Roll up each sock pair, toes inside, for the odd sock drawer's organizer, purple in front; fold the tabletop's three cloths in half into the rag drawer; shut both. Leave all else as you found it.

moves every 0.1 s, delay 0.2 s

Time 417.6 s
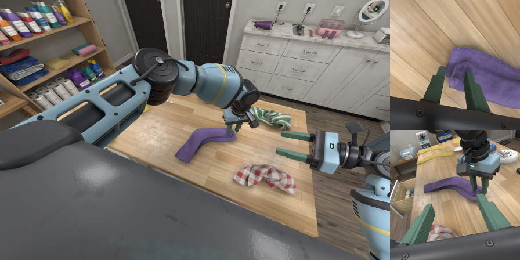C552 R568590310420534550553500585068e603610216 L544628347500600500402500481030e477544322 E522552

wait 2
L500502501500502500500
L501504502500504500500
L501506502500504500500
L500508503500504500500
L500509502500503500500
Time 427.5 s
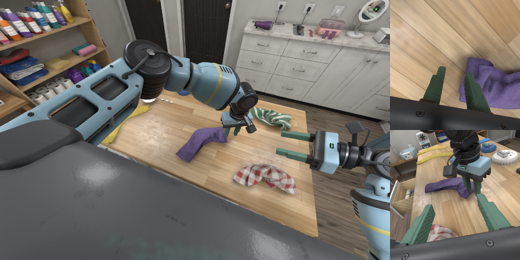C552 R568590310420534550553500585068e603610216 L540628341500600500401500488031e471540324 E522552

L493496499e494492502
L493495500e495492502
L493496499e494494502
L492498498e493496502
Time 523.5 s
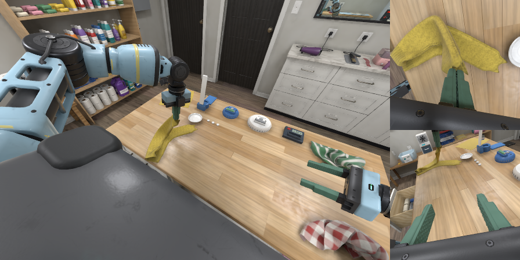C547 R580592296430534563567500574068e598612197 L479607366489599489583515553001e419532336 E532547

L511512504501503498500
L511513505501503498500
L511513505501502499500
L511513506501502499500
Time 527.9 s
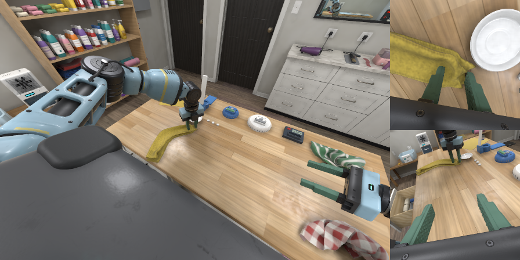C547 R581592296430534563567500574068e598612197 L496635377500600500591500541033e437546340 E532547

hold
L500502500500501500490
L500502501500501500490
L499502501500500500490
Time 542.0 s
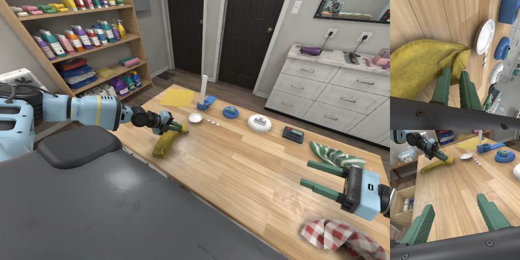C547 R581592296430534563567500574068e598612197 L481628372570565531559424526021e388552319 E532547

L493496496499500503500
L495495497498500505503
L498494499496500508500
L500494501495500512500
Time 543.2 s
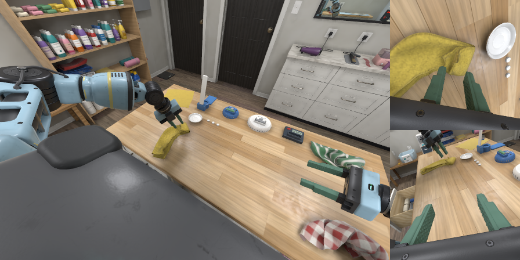C547 R581592296430534563567500574068e599612197 L480622371532594514586465538029e398545326 E532547

L509504503493500516500
L508504503494500514500
L506503503496500511500
L504501502497500507500
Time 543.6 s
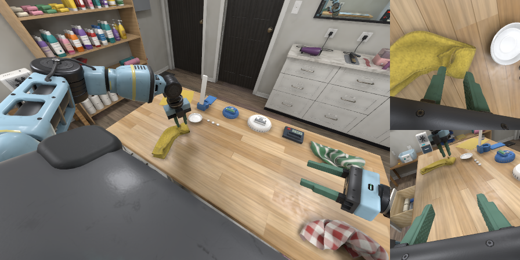C547 R581592296430534563567500574068e598612197 L485624373507600503591493540029e417543336 E532547

hold
hold
hold
L502505501
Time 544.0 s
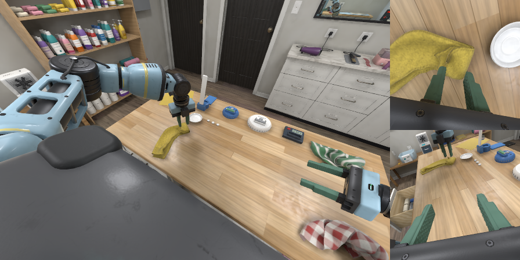C547 R581592296430534563567500574068e598612197 L486624374500600500591500541029e422543337 E532547

L504510503
L506514504
L506516504
L504515503e510504502
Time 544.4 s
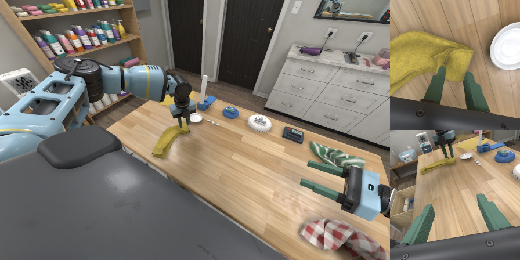C547 R581592296430534563567500574068e598612197 L487627375500600500591500541029e424545338 E532547

L502512502
L501509501
L500509500
L500506500
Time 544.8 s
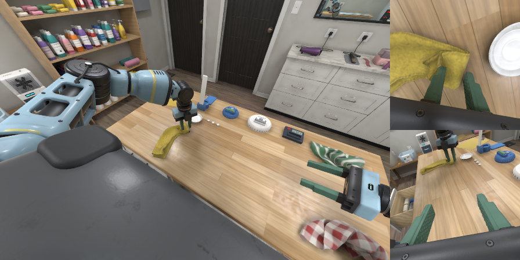C547 R581593296430534563567500574068e598612197 L488633376500600500591500541029e427547338 E532547

L500505500
hold
L500504500500500500490
L499504501500500500490
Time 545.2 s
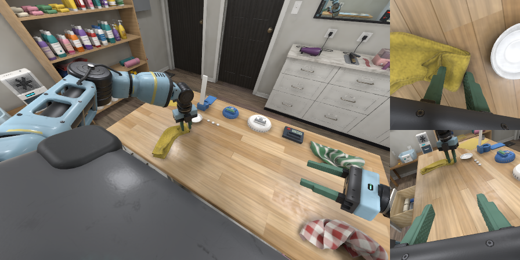C547 R581593296430534563567500574068e598612197 L489634376500600500591500541030e428548339 E532547

L499504501500500500490
L500504501500500500493
L500504501500500500491
L500504501
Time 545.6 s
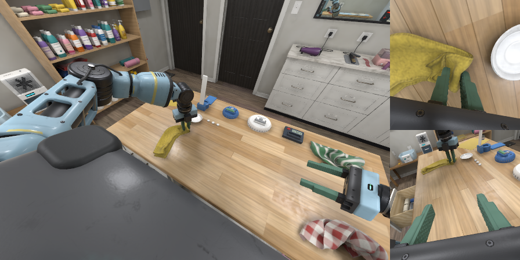C547 R581593296430534563567500574068e598612197 L488634376500600500591500541014e428548339 E532547

L499504502
hold
L499504502
hold
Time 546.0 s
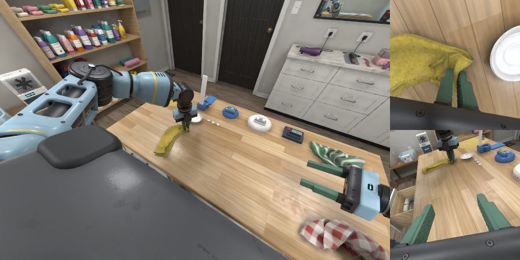C547 R581593296430534563567500574068e598612197 L488634377500600500591500541009e428548339 E532547

hold
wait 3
L499501500500500499500
L499498499501500498500
L498493499502500496495
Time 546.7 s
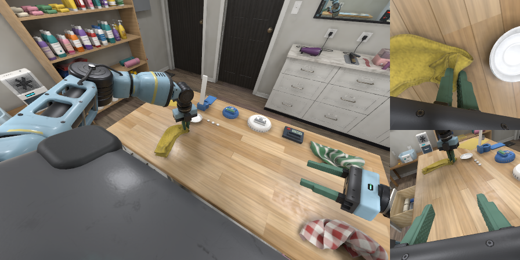C547 R581593296430534563567500574068e598612197 L488634377500600500591500541008e428548339 E532547

L498489498502499495500
L498487498502499495500
L498487498503499495500
L496489497503498493500
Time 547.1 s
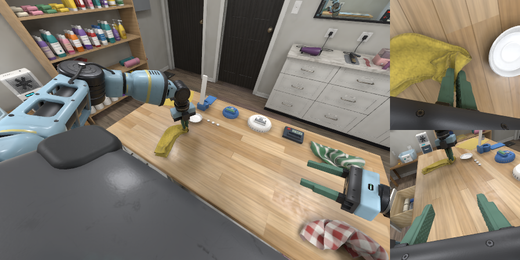C547 R581592296430534563567500574068e599612197 L487630376507600503591493542006e422546337 E532547

L495490496504497491500
L494490496504497491500
L493491496504497491500
L493493496505496491500
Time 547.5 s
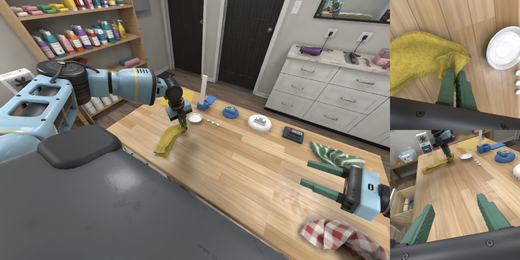C547 R581592296430534563567500574068e599612197 L486626375516598508588482544006e414545335 E532547

L492495495505496490500
L491496494505496490500
L490497494506495491500
L491498495506495491500
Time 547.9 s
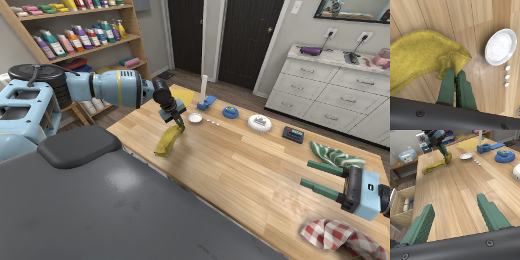C547 R581592296430534563567500574068e598612197 L482622372531594518581465547006e400546328 E532547

L491499495506496490500
L491500495506496490500
L491502495506495491500
L491504495507495491500
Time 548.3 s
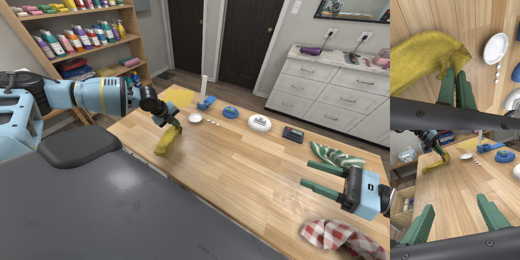C547 R581592296430534563567500574068e598612197 L478622370542586529571449549006e390547321 E532547

L492504495507496490500
L492505495507496491500
L492506496506496492500
L492507497506496493500
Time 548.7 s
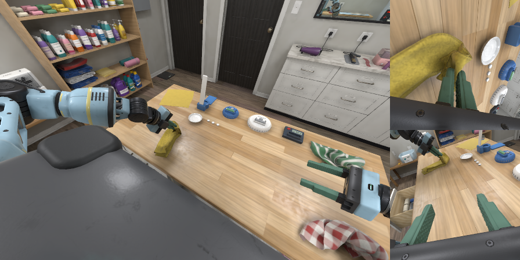C547 R581592296430534563567500574068e599612197 L474623368550576540560436547005e383549315 E532547

L493508496506497493500
L493509496505497494500
L494508496504497496500
L495507497503497497500
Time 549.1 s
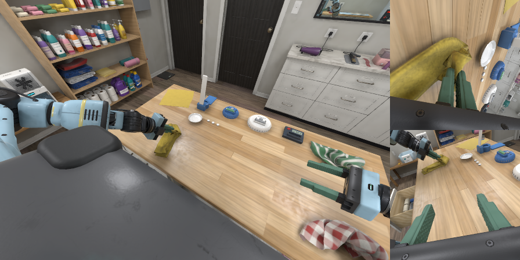C547 R581592296430534563567500574068e598612197 L471627366555568548552427545005e381550312 E532547

L497506498502498498500
hold
hold
hold
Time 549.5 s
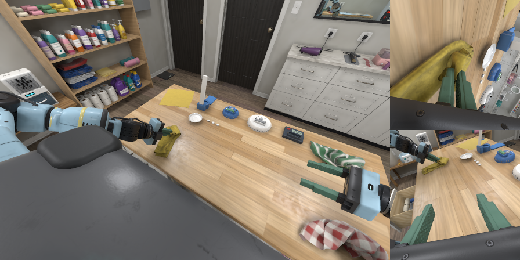C547 R581592296430534563567500574068e598612197 L470629365556564552547424544005e379551310 E532547

hold
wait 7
L499500500500500499507
hold
L500500500500500500510
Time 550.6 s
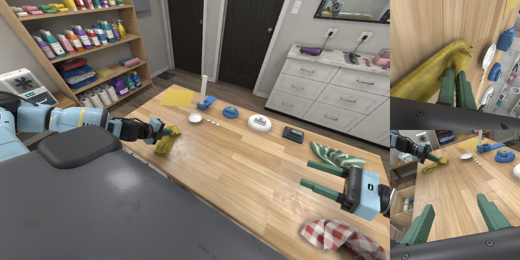C547 R581592296430534563567500574068e598612197 L469629365556564552547423544006e379551310 E532547

L500499500500500500506
hold
hold
hold
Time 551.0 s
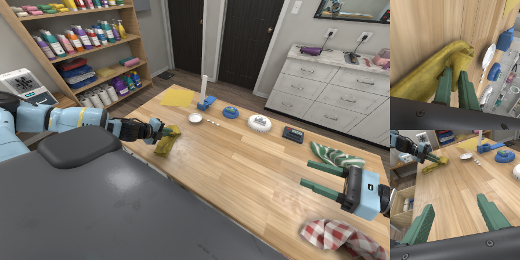C547 R581592296430534563567500574068e598612197 L469629365556564552547423544012e379551310 E532547

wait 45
L500500500500500500507
L499499499
L498498498500500501507
L497497497499500501500
L495497496498500502500
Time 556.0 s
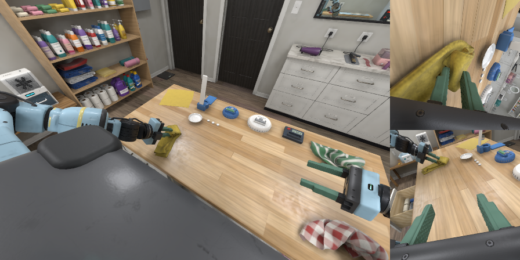C547 R581592296430534563567500574068e598612197 L469629364556564552547423544022e379551310 E532547

L495495497498499503500
L496493497496499505505
L498492498493500508500
L500492500490500510503
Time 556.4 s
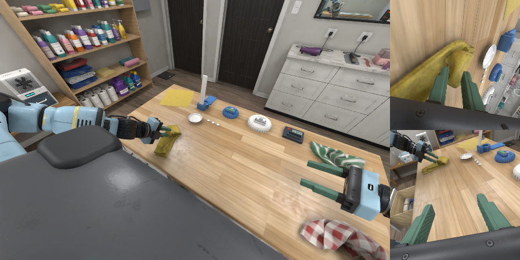C547 R581592296430534563567500574068e598612197 L467627363552569550550428547027e377549308 E532547

L502492500488500512500
L503490501487501513500
L503491501487501513500
L504492502488500513503e520495521
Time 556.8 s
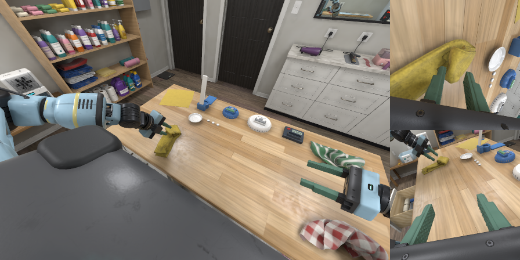C547 R581592296430534563567500574068e598612197 L467623363539584537561446557030e380549312 E532547

L505495504488500512500
L507498507489500512500
L508503507489500512500
L510504508489500512500
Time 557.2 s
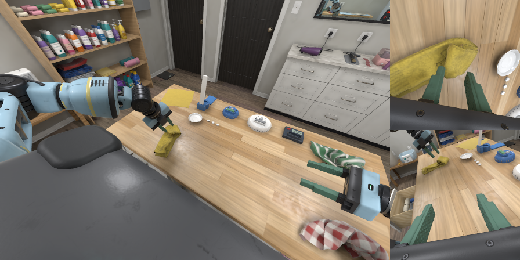C547 R581592296430534563567500574068e598612197 L469620365525594523569466564033e387547318 E532547

L509503509489499511500
L509503509490500511500
L507503507492500509500
L506502504495500506500
